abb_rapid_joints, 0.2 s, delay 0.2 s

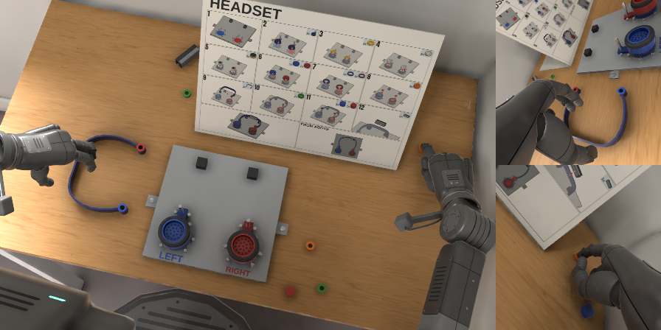R joints 9 40 2 77 59 -38 -37, 519 -473 1, 30 -10 -95, 93 26 26, 0, tips 33 78 95, 28 110 122, 5 40 64, -10 38 59, -22 37 55. L joints 56 75 -80 129 61 -40 9, 341 211 100, 0 0 -100, -64 77 -1, 62, tips 15 -8 125, 24 -85 125, 6 -85 126, -10 -40 66, -22 -39 59. Torso joints 302. Base. Camera 55 -177 1083, 35 7 -93, 21 -98 1
T_ROB_R: MoveAbsJ [9.4,39.8,1.7,77.0,58.8,-38.0,-37.2], vmax, fine, tool0;
T_ROB_R: g_MoveTo 0.0;
T_ROB_R: Set_thumb [33.1,78.3,94.7];
T_ROB_R: Set_index [28.5,109.7,121.6];
T_ROB_R: Set_middle [5.5,40.5,64.1];
T_ROB_R: Set_ring [-10.3,37.8,59.2];
T_ROB_R: Set_little [-22.2,37.1,54.6];
T_ROB_L: MoveAbsJ [55.8,74.7,-80.2,128.8,61.1,-39.5,8.9], vmax, fine, tool0;
T_ROB_L: g_MoveTo 62.0;
T_ROB_L: Set_thumb [15.3,-8.2,124.7];
T_ROB_L: Set_index [24.1,-85.2,125.5];
T_ROB_L: Set_middle [6.1,-85.2,125.6];
T_ROB_L: Set_ring [-9.7,-40.1,66.0];
T_ROB_L: Set_little [-21.5,-39.3,59.3];
Set_torso [301.8];
Set_base [0.0,0.0,0.0];

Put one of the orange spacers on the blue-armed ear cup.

T_ROB_R: MoveAbsJ [10.2,40.1,1.3,76.9,58.0,-39.7,-36.0], vmax, fine, tool0;
T_ROB_R: Set_thumb [32.9,77.7,95.3];
T_ROB_R: Set_index [29.5,106.8,121.6];
T_ROB_R: Set_middle [5.5,40.5,64.0];
T_ROB_R: Set_ring [-10.4,37.9,59.1];
T_ROB_R: Set_little [-21.9,37.1,54.5];
T_ROB_L: g_MoveTo 62.5;
T_ROB_L: Set_thumb [15.1,-8.3,124.7];
T_ROB_L: Set_index [24.1,-85.7,125.4];
T_ROB_L: Set_middle [6.1,-85.4,125.7];
T_ROB_L: Set_ring [-9.7,-40.0,65.6];
T_ROB_L: Set_little [-21.4,-39.4,59.4];
